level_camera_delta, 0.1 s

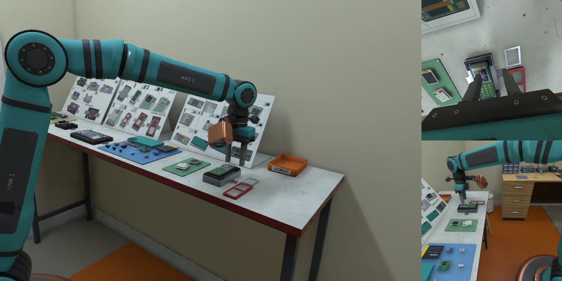R 101 326 921, 1 100 0, 81 -1 -59, 44. Base. Camera 392, 2 27 96, 100 -6 0

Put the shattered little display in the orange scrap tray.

R477509512500500500500 B500500500
